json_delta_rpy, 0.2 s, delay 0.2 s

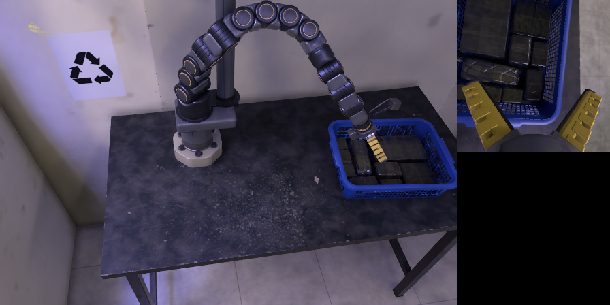R 211 493 180, 15 57 -81, 99 -9 12, 88. Camera 844 -27 993, -63 10 -77, 15 99 1

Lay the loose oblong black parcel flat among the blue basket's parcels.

{"arm": {"position": {"x": 0.1, "y": 0.7, "z": 0.9}, "grip": 0.99}}
